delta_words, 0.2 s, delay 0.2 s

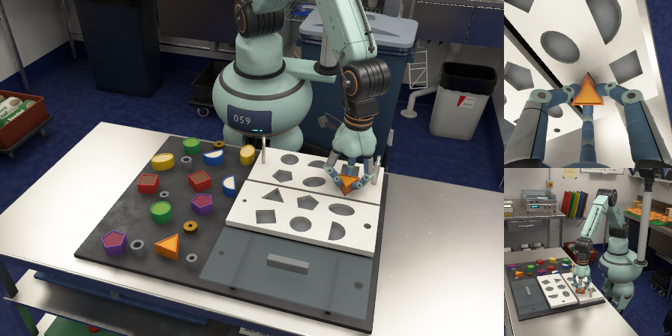R 222 651 802, 0 100 0, 98 0 21, 25, tips 0 -21 146, 18 10 146, -17 10 146. Base. Camera 711, 0 61 79, 100 0 0

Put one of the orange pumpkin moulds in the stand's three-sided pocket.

R down 10 close 15t500507497i491494495m509495496
